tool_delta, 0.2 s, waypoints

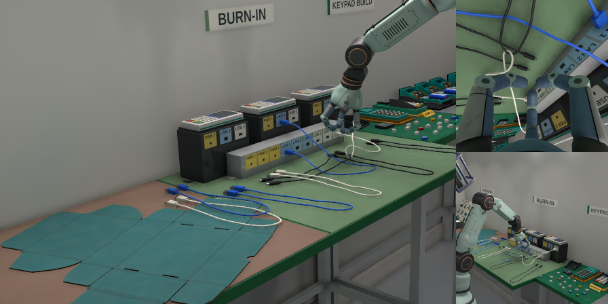R 302 454 1775, -21 94 28, -68 -34 65, 16, tips 0 -16 132, 14 8 133, -14 8 132. Base. Camera 1338, -2 27 96, 100 6 0

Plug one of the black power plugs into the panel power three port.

R506488525500501500501t500501500i500500500m500500501 B500500500
